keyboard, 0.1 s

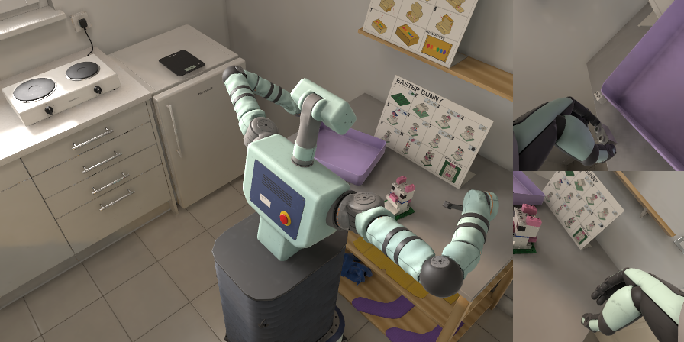R 599 1086 856, -1 100 -1, 65 2 76, 24, tips 13 21 104, 18 57 105, 4 58 106. L 170 1261 1581, 0 100 0, -60 0 -80, 16, tips 13 -19 104, 13 -59 105, 5 -36 56. Base. Camera 1298, -3 70 72, 100 5 0

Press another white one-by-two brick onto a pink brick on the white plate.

L> a11 f1 s11 q7 x15
